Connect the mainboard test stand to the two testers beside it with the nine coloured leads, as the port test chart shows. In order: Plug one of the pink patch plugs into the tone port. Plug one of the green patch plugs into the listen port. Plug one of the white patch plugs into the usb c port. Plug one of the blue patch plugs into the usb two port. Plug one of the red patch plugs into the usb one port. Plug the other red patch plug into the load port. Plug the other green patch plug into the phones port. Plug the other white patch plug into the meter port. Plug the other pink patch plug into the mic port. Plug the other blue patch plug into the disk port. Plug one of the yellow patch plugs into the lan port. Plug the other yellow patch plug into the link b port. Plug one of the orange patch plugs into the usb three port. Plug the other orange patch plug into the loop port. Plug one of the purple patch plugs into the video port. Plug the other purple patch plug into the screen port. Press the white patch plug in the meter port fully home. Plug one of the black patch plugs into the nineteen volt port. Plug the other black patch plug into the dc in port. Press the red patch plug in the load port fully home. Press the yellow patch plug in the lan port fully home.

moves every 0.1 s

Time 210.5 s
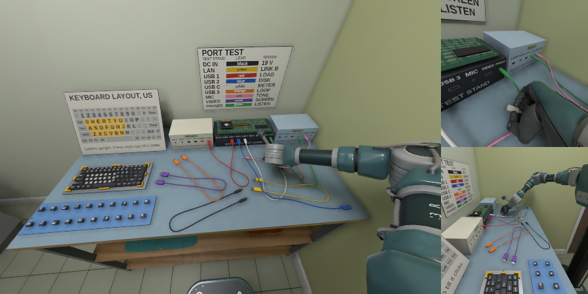C545 R560642372480592535586500551001t518534606i519557608m506543572r490540563l479539557e602559293 E496545

Rt501507497m500500497r500500497l501500497
Rt500506498i500493497m500500497l500500498
Rt500504499i500495498m500500497r500500497l500500498
Rm500500497r500500497l500501498
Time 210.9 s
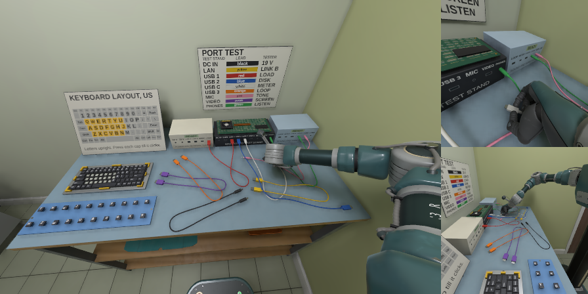C545 R560642372480592535586500551001t518534606i518557608m506543568r491540560l479539554e602559293 E496545

Ri501494497m500500497
Rt500505498i501493497m500500497r499501498l500501498
R499496499t500506497m500501498
R499489499t501507497i502492496m500501498r500501498l500501499
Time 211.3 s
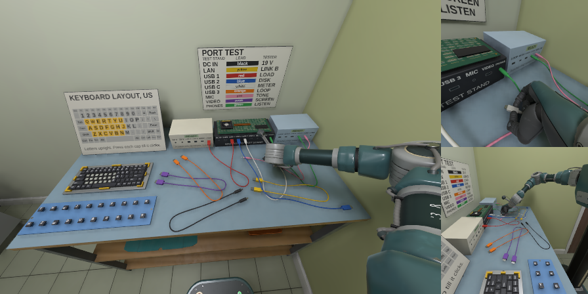C545 R560641372480592534586500551001t517534606i518557608m506544564r490541557l479541552e602559293 E496545

R499478499r500501499l500501499
R499466499t500504498i501495497m500501499e507484494
R507461498500503500500r500501500
R522463498500510500500m500500501l500500501
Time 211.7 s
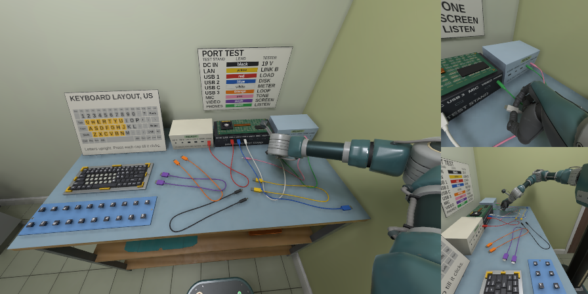C545 R562629371481592535587500549002t518534606i519557608m506545563r490542557l478542551e605554290 E496545

R538474497500518500500r500500501
R550486497500524500500i501495498m500499502
R551498501500526500500
R544505509500523500500e495501506
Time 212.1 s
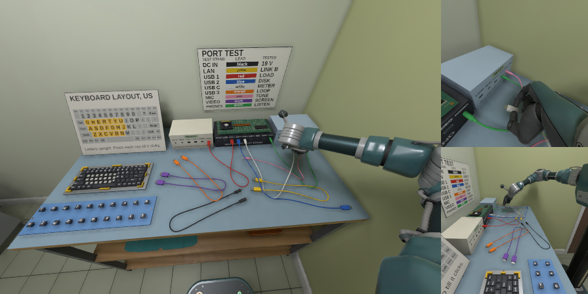C545 R580624372491591540598500522001t517534606i519557609m506544565r490542558l478542552e608553286 E496545

R529510515500515500500i501494497
R512511519500507499500t501505498i501493496m500501499r500501499
R501509515t501506497m500501498l500500499
R498505507t501505498
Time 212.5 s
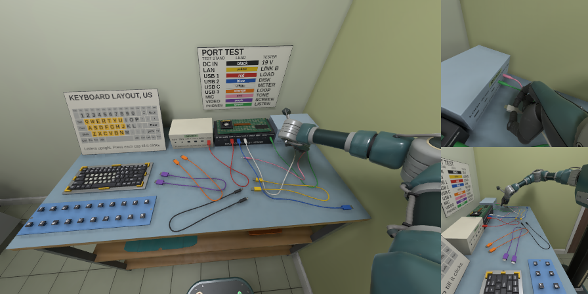C545 R588628379497592540600500508002t518534606i519557609m506545564r490543557l478542552e604553291 E496545

R499500500501500500500t500504498i500495497
Rm500500501l501500501
R499499499r499500501
hold
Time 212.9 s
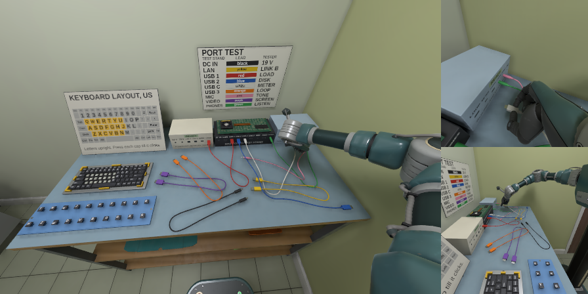C545 R588628379497591541600500508002t518534606i518557609m506545564r490543557l478542552e603553291 E496545

hold
hold
hold
R499500505500501501500i501494497
R499502512501501502500
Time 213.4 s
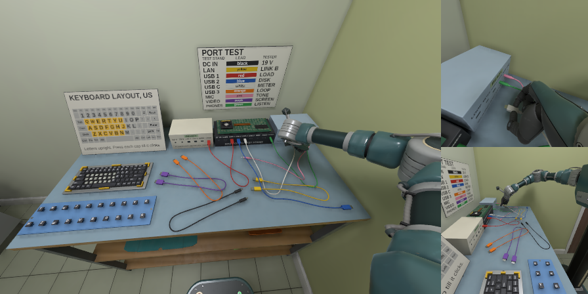C545 R588628381496591541600501507002t518534606i518557609m506545564r489543558l478542552e603553292 E496545

R499504517501501502500r500500499
R499505518501501501500l500500499
R498504516
R498503512
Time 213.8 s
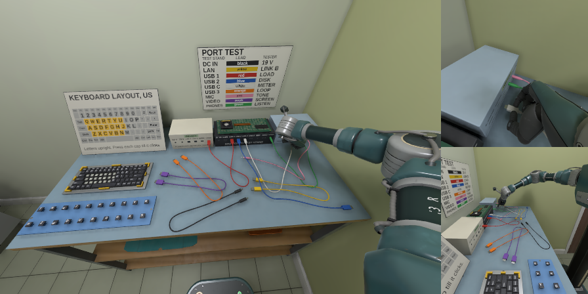C545 R587631388495591542600502506002t518534606i518557609m506545564r490543557l478542552e598555296 E496545

R498501506
hold
R499499499
hold
hold
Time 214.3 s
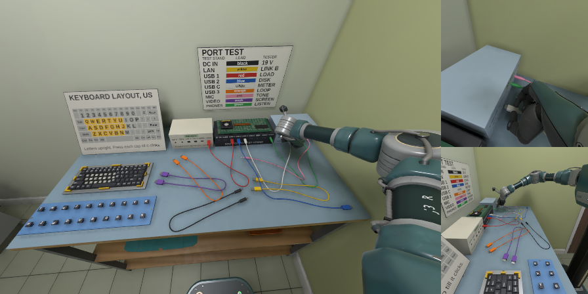C545 R587631389495591542600502506002t518534606i518557609m506545564r490543557l478542552e597556297 E496545

hold
R499499501500501500500
R499499502499502499500
R499499503499502499500
R499499504499502500500
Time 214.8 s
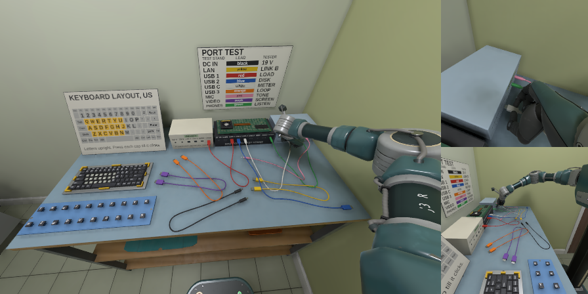C545 R587631390497591541600501504002t518534606i518557609m506545564r490543557l478542552e595556299 E496545

R499499503
R499499503
Rt500505498m500500499
Rt501506498i502493496
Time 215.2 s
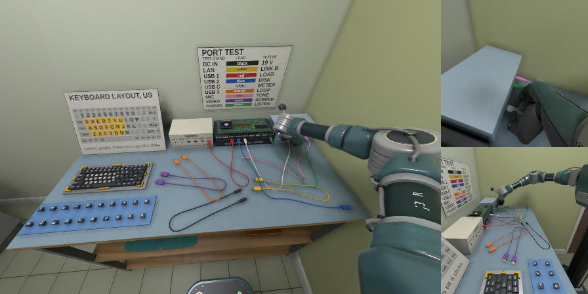C545 R587631392497591540600502503002t517534606i518557609m506545564r490543557l478542552e594556300 E496545

Rt501507497i502492495r500501499
Rt502508497i502491495
R498499500t501509496i501490494
Ri501489494
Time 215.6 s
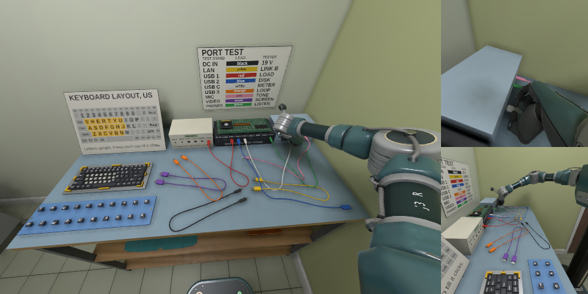C545 R587631392497591541600502503002t517534606i519557609m506545563r490543556l478542551e594556300 E496545

Rt502511494i502488492
R499499500500500503500t503515492i504484490
R499499500500500504500t503516492
R499499501500500498500
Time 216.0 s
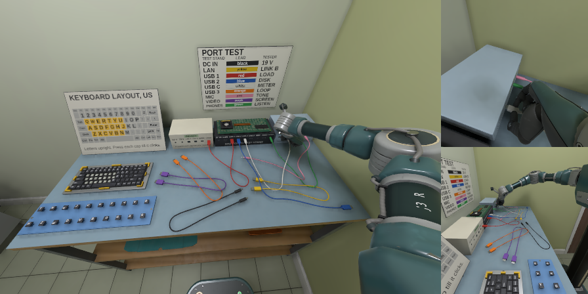C545 R587631392494591540600505503002t517534606i518557609m506545563r490543556l478542551e595556300 E496545

R498499501500500492500t503516491i504484489
R497500501500500498500
R498499501501500507500
R499499501501500505500
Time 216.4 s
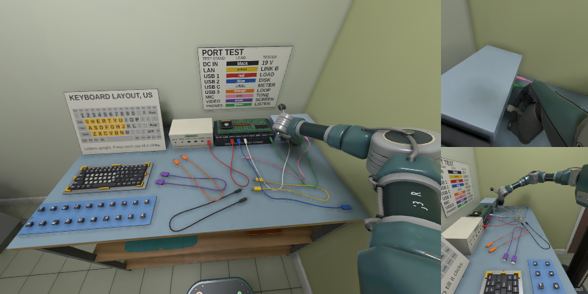C545 R587631392496591541600504502002t517534606i518557609m506545563r490543556l478542551e594557300 E496545

R498499501500500498500
R497499501
R498499501500500498500
hold
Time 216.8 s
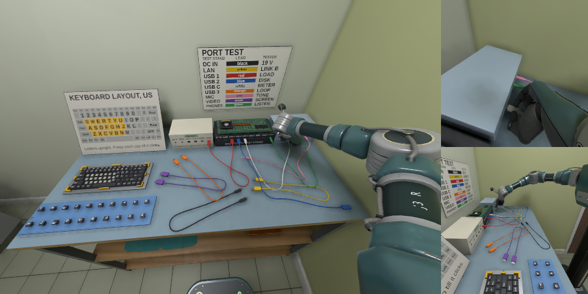C545 R587631392497591541600502502002t517534606i518557609m506545563r490543556l478542551e594557301 E496545

R498499501
hold
hold
R498499501500500503500t504520488i505480486
